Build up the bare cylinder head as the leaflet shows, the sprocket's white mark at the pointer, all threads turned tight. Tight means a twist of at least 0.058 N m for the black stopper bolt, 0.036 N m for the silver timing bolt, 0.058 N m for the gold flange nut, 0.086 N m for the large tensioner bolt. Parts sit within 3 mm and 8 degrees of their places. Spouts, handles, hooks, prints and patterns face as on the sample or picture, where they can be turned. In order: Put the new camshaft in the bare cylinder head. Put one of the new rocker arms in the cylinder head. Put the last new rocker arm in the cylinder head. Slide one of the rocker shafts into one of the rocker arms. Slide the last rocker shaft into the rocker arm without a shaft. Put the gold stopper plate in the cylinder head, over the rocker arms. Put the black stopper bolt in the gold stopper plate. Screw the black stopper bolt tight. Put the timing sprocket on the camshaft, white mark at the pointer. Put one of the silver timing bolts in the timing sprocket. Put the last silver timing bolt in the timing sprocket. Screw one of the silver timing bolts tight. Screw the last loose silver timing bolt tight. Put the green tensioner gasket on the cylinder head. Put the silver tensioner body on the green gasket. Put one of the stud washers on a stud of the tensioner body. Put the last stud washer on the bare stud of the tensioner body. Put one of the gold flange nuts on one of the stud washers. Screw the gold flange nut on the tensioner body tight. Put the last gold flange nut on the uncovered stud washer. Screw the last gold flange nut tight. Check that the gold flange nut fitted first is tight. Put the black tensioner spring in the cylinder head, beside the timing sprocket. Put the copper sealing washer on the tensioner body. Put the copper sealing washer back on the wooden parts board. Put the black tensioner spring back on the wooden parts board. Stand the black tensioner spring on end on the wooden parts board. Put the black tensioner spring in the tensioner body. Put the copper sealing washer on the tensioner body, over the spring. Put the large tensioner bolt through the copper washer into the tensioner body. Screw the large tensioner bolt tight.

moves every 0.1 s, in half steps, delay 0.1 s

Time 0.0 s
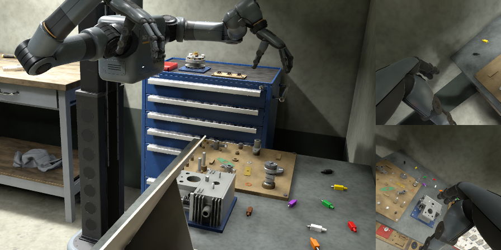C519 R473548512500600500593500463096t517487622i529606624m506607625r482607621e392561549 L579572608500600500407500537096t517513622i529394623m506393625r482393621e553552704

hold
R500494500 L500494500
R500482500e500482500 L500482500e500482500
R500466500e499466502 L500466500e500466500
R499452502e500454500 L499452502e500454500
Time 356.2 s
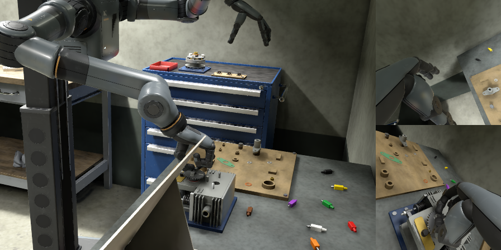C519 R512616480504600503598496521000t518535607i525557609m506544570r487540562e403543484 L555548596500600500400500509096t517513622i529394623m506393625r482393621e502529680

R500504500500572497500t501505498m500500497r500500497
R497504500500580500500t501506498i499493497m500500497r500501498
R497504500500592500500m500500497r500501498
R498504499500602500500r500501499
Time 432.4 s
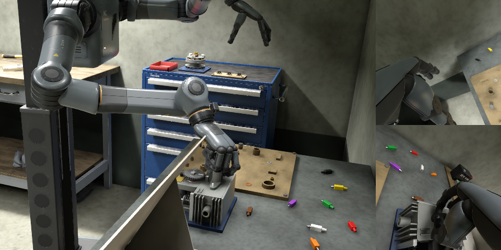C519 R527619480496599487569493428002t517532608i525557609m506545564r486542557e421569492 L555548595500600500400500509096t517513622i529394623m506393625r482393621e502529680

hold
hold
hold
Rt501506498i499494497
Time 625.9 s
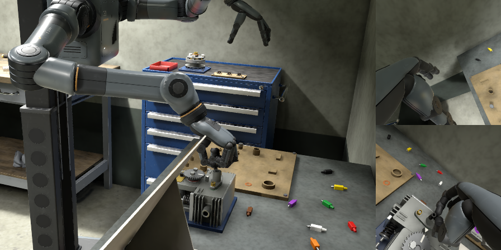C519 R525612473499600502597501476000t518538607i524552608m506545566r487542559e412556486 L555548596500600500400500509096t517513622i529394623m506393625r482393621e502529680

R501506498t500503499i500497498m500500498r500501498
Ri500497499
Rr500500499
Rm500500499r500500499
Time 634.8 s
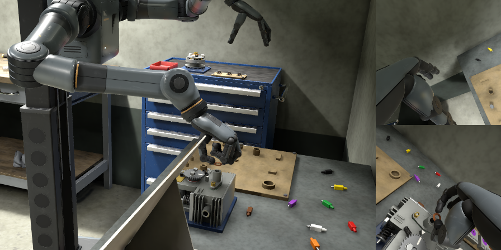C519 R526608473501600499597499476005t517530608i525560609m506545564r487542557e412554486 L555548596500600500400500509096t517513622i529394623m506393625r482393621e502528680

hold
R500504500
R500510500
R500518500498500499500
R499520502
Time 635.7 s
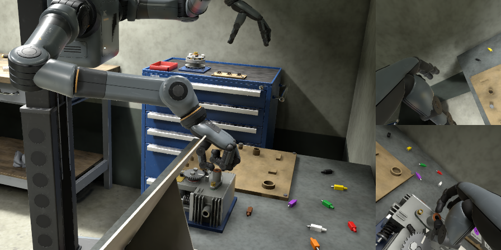C519 R525613473501600498597499476005t517530608i525560609m506545564r487542557e412557486 L555548595500600500400500509096t517513622i529394623m506393625r482393621e502528680

hold
hold
Rt501504498i500496498
Rt499500500i500499500
Rt500499500i500501500
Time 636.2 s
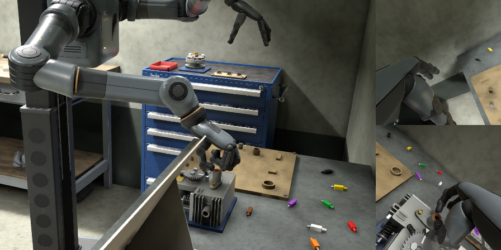C519 R525613473501600498597498476005t517530608i525560609m506545564r487542557e412557486 L555548595500600500400500509096t517513622i529394623m506393625r482393621e502528680

Rt500498500i500502500
Rt500497500i500503500
Rt500497500i500505500m500499505r500499504
Rt501498500m500499507r500498506
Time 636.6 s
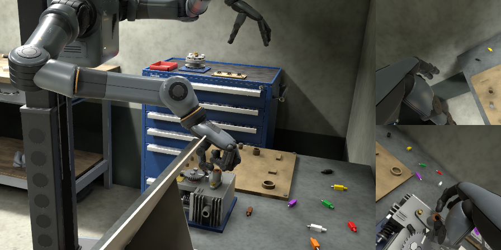C519 R525613473501600498597499476008t516528608i525562609m506545564r487542557e412557486 L555548595500600500400500509096t517513622i529394623m506393625r482393621e502528680

Rm500499507r500498506
R500496500m500500506r500500505
R500488500r500500504
R500478500
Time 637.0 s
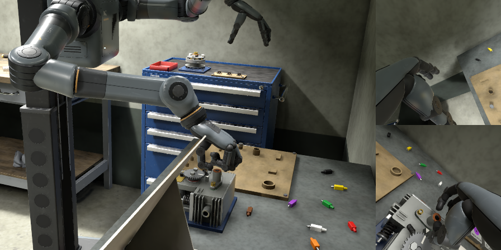C519 R525613473501600498597499476011t517527608i526565609m506543572r487540564e412557486 L555548595500600500400500509096t517513622i529394623m506393625r482393621e502528680

R499472502m500500501
R499476502
R500488500
hold
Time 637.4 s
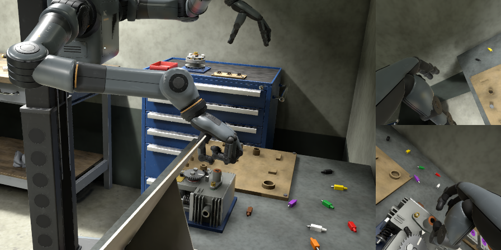C519 R525608473501600498597498476011t517527608i526565609m506543574r487540566e411554486 L555548596500600500400500509096t517513622i529394623m506393625r482393621e502528680

hold
hold
R498502499502494501500t500499500i500502500
R498508499502488501500
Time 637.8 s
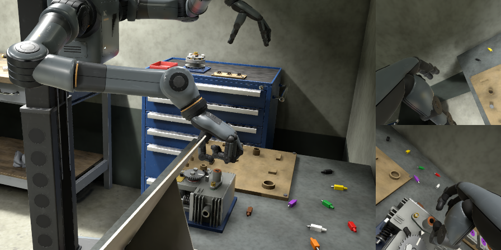C519 R526607473501600498597499476011t517527608i526565609m506543574r487540566e411554486 L555548595500600500400500509096t517513622i529394623m506393625r482393621e502528680

R498518499502488501500
R498526499502490501500
R500524500502494501500
R500514500
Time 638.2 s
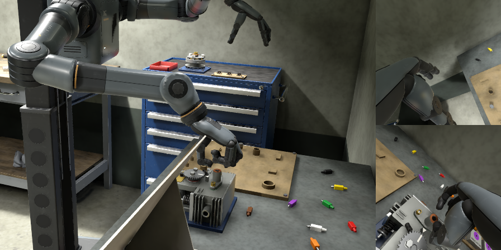C519 R525611473500600500599500484013t517526608i526567609m506543574r487540566e412554486 L555548596500600500400500509096t517513622i529394623m506393625r482393621e502528680

R499506502
hold
hold
Rt500503500i500497500
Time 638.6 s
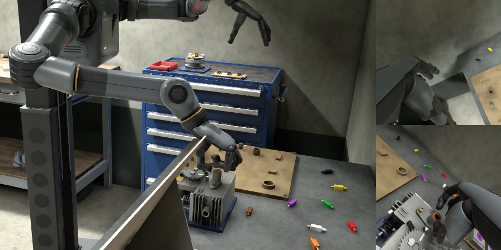C519 R525613473500600500599500485013t517526608i526567609m506543574r487540566e412555486 L555548596500600500400500509096t517513622i529394623m506393625r482393621e502528680

Rt500505500i500494500
hold
Ri500494500
Ri500494500
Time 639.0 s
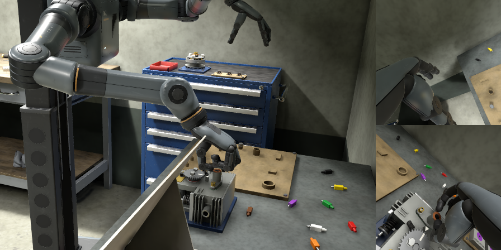C519 R525613473500600500599500485006t517530608i525562609m506543574r487540566e412555486 L555548595500600500400500509096t517513622i529394623m506393625r482393621e502528680

Rt500501500i500499499
Rt500498499i500498498
Rt501501498i500496497m500500499r500501499
Rt500502499i499494498m500500497r500500497
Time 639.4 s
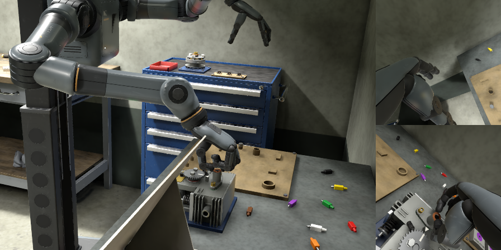C519 R525613473500600500599500485005t517530607i525560609m506543574r487540566e412555486 L555548596500600500400500509096t517513622i529394623m506393625r482393621e502528680

Rt501504499
Rt501505498i500495498m500500497r500500497
Rt501507498i500494498m500500497r500500497
Ri499493497m500500497r500500497
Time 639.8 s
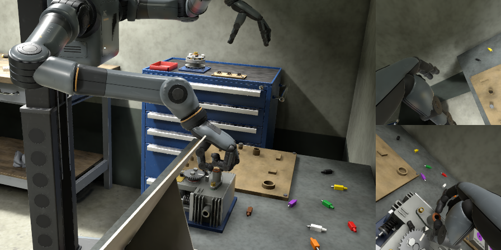C519 R525613473500600500599500485005t517529608i525558609m506544571r487540563e412555486 L555548596500600500400500509096t517513622i529394623m506393625r482393621e502528680

Rm500500497r500500497
hold
R500500500t502507497m500500497r500501497
R500498500
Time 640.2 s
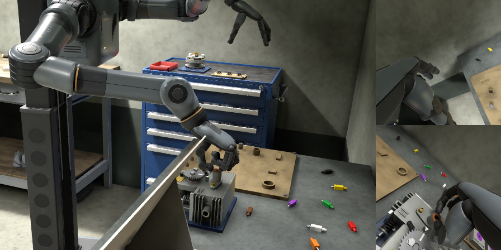C519 R525613473500600500599500485005t517529608i525558609m506544567r487540559e412555486 L555548596500600500400500509096t517513622i529394623m506393625r482393621e502528680

R500492500
R500484500m500501498r500501499
R500480500
R500478500
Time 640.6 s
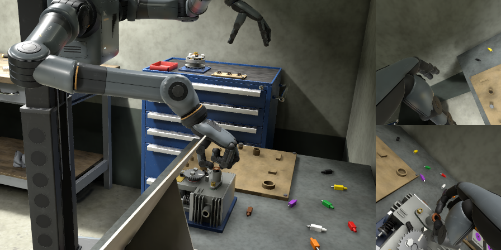C519 R525611473500600500599500485005t517529608i525558609m506544565r487542557e412554485 L555548595500600500400500509096t517513622i529394623m506393625r482393621e502528680

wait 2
R500500500
hold
R500498503
R503492507
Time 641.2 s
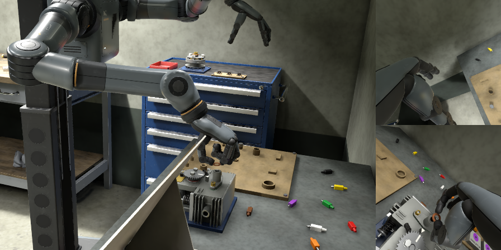C519 R525609473500600500599500485005t517529608i525558609m506545564r487542557e412553485 L555548595500600500400500509096t517513622i529394623m506393625r482393621e502528680

R505486513500502500500
R514482532500508500500
R525486552500512500500
R534496570500514500500
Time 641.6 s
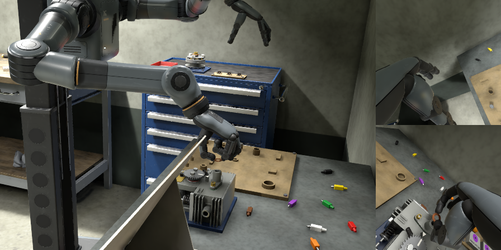C519 R527606476500600500598500483005t517529608i525558609m506545564r487542557e413553485 L555548595500600500400500509096t517513622i529394623m506393625r482393621e502528680

R538508581500516500500
R539522584500516500500
R538532578500516500500
R534546573500516500500
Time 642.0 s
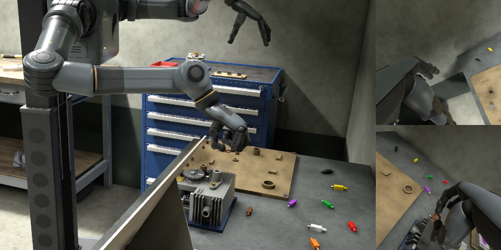C519 R534608492500600500596500472005t517529608i525558609m506545564r487542557e421561488 L555548596500600500400500509096t517513622i529394623m506393625r482393621e502528680

R530558565500518500500
R523570551501518498500e532548535
R517578539501516498500
R510578524500512500500
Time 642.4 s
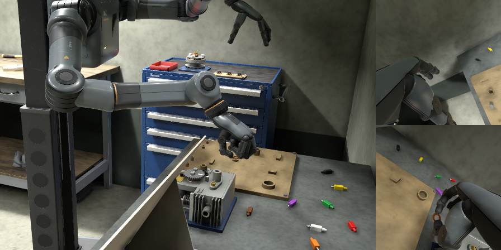C519 R541620506500600500591500459005t517529608i525558609m506545564r487542557e430572495 L555548596500600500400500509096t517513622i529394623m506393625r482393621e502528680

R505570513500510500500
R501548506500508500500
R500526503
R500510500
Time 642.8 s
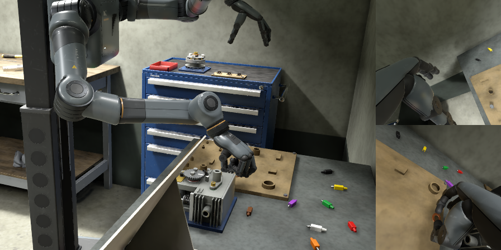C519 R543634510499600501588501452005t517529608i525558609m506545564r487542557e433579501 L555548595500600500400500509096t517513622i529394623m506393625r482393621e502528680

hold
hold
R500504500
R500508500
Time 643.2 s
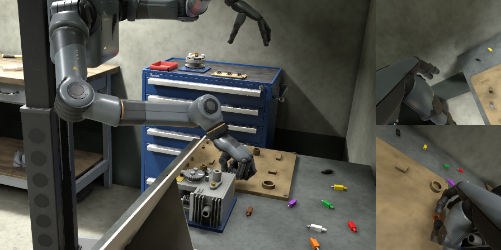C519 R543635510500600500588501452005t517529608i525558609m506545564r487542557e433579502 L555548596500600500400500509096t517513622i529394623m506393625r482393621e502528680

R500514500
R500514500
R500512500501500498500
R500506500
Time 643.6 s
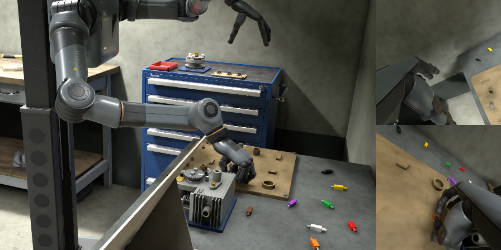C519 R543638510500600501588501452005t517529608i525558609m506545564r487542557e433580502 L555548596500600500400500509096t517513622i529394623m506393625r482393621e502528680

hold
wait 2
Rt502506498i500496498r500501500
Rt501502499i500498499
Rt500499500i500501500r500499500
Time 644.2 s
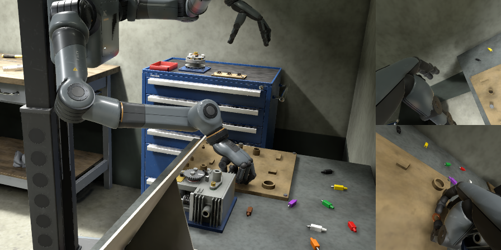C519 R543638510500600501588500452005t517529608i525558609m506545564r487542557e433580503 L555548596500600500400500509096t517513622i529394623m506393625r482393621e502528680

Rt500498500r500499500
Rt500497500i500502500
Rt500497500i500503500
Rt500494500i501508500m500500502r500500502
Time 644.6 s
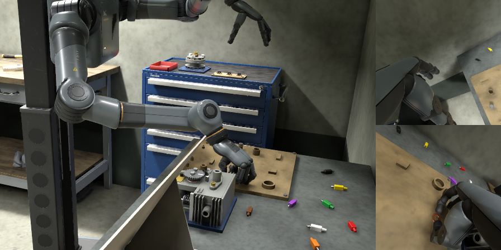C519 R543639509500600501588500452007t517528608i525559609m506545564r487542557e433581503 L555548596500600500400500509096t517513622i529394623m506393625r482393621e502528680

Rt500496500i501509500m500499505r500499505
Rt500499500i501508500m500499507r500498506
Rt500502500i500505500m500499507r500499506
Rt501500500i500500499m500500506r500500505
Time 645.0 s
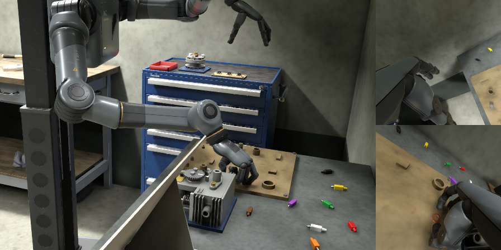C519 R543639509500600501588500452016t517523608i526568609m506544569r487540561e432581503 L555548596500600500400500509096t517513622i529394623m506393625r482393621e502528680

Rt501502499i500495499m500500503
Rt501504498i500493498m500501498r500501498
Rt500505498i499494498m500500497r500500497
Rt500499501i500501501m500500502r500500501
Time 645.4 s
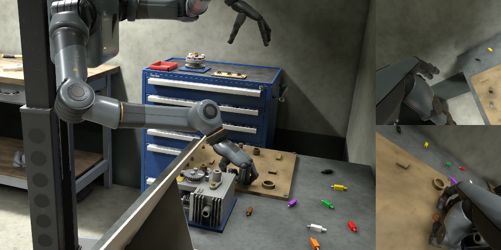C519 R543639509500600501588500452012t518526607i526565608m506544573r487541565e432581503 L555548596500600500400500509096t517513622i529394623m506393625r482393621e502528680

R500492500t499498502i500504502
R500482500r500500503
R498474499
R499472502
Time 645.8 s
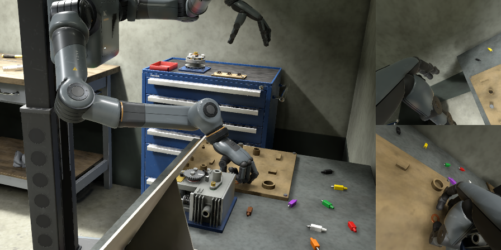C519 R543637509500600501588500452013t517526608i526566609m506544575r487541566e432580502 L555548596500600500400500509096t517513622i529394623m506393625r482393621e502528680

R499482502
hold
hold
hold
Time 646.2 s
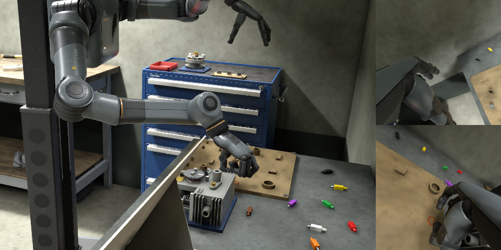C519 R543633510500600501588500452013t517525608i526567609m506544575r487540567e432579501 L555548596500600500400500509096t517513622i529394623m506393625r482393621e502528680

Rt500500501i500501502
Rt500494507i501509510
Rt500484514i502523516
Rt500469513i503530512
Rt500470506i502524504
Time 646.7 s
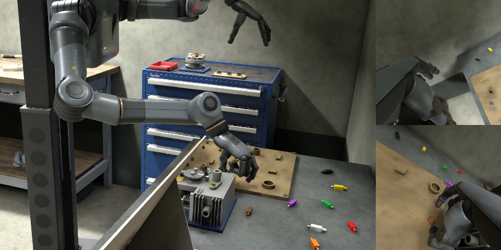C519 R543633510500600501588500452034t517514619i527585624m506544575r487540567e432579501 L555548596500600500400500509096t517513622i529394623m506393625r482393621e502528680

hold
Ri501506499
hold
Rt500498500
Rt500498500
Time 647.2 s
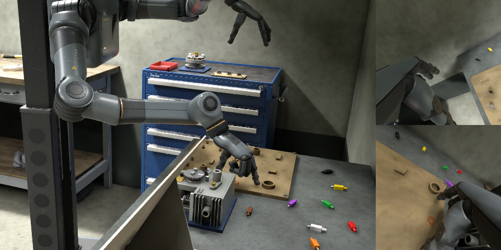C519 R543633510500600501588500452068t517489622i529604624m506544575r487540567e432579501 L555548596500600500400500509096t517513622i529394623m506393625r482393621e502528680

hold
hold
R498488499500504500500
R497472498501510498500t501504502i500497501
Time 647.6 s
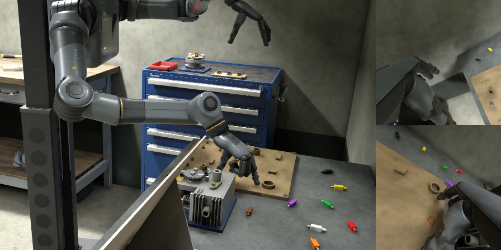C519 R543633510500600501587500451070t516487622i529604624m506544575r487540567e432579501 L555548596500600500400500509096t517513622i529394623m506393625r482393621e502528680

R491448491505518493500t500510502i499492501e489490488
R483428483509528491500t500512501i499489500
R469420471510536490500t500511500i499490499
R457424460511538488500t500511500i499491499
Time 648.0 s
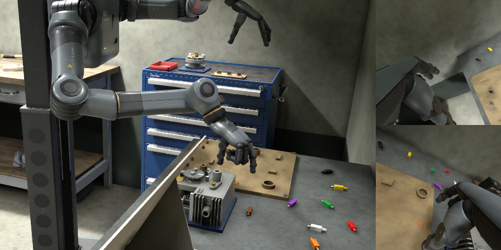C519 R540621507506600505578499438053t517498624i528593625m506544575r487540567e430578499 L555548596500600500400500509096t517513622i529394623m506393625r482393621e502529680

R446436448509540487500t500512500i499488500
R438452442509540487500t500514500i499487500
R431468434506540487500t500512500i499487500
R430484433505538486500t500510500i499488500
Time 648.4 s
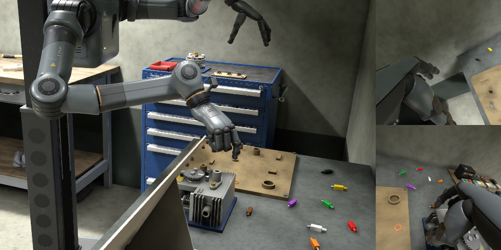C519 R529608496518598509556497417031t517513624i526578625m506544575r487540567e419577497 L555548596500600500400500509096t517513622i529394623m506393625r482393621e502529680

R435500439505536486500t500507500i499489500e433504512
R445514449504532488500t500507500i499489500
R465520466500522493500t500509500i500495500
R484520484500512497500t500507500i500498500
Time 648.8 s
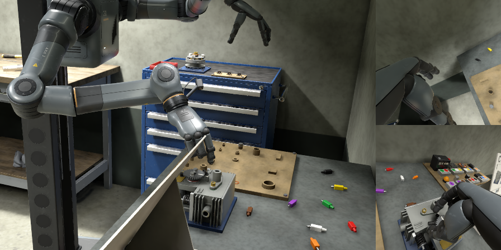C519 R516609483529596506534495406014t517523624i525564625m506544575r487540567e404578500 L555548595500600500400500509096t517513622i529394623m506393625r482393621e502528680

R495512494t500503499i499495499m500500499r500500499
R498504499500502500500t500501500i500498500m500500499r500499500
Rt500501500
Rt500507499i499495499m500500499r500500499
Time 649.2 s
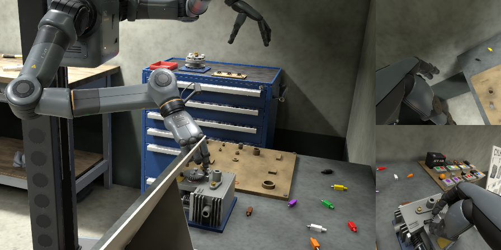C519 R515611482530595504530495405008t517528623i525561625m506544574r487540567e402579501 L555549596500600500400500509096t517513622i529394623m506393625r482393621e502528680

R502500501t500502500i500499500m500500501r500501500
R503504502t500501500i500498500m500500501
R506508502t500503499i500498499m500500498r500500498
R509512504t500500501i500502500m500501500r500499500
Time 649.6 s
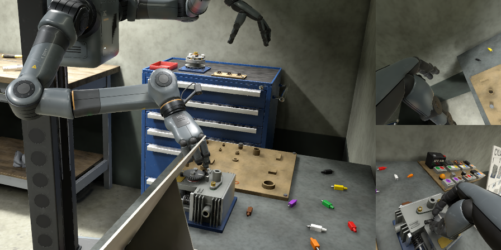C519 R515611482530595504530495405003t517531623i525559624m506544575r487541566e403579501 L555548596500600500400500509096t517513622i529394623m506393625r482393621e502528680

R509516504t500500501m500500501r500500501
R506520502
R503518500
R500512500
